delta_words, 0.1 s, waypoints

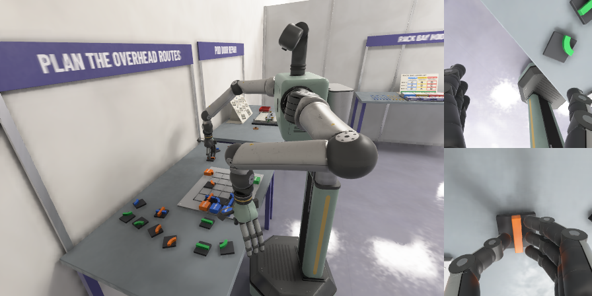R -126 695 1417, 1 100 5, 29 -5 96, 18, tips 0 -19 145, 23 17 146, 0 17 146, -23 16 147. L 47 588 554, 3 100 -5, -36 5 93, 126, tips 0 76 145, 23 -74 147, 0 -74 147, -23 -74 147. Base. Camera 1550, -2 41 91, 100 6 0

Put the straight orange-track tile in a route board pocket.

R down 5 tipaway 0 close 6t500504500i500496500m500496500r500495500 L right 0 cw 1 B501500500
